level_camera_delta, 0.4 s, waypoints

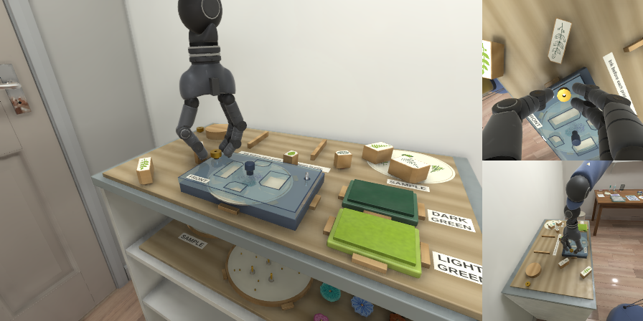R -70 202 498, 0 100 0, 91 0 42, 32, tips 0 -28 176, 15 26 178, -15 27 178. Camera 276, -2 43 90, 100 5 0

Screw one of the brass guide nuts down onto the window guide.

R502501499500500500501t500499500i500500500m500500500
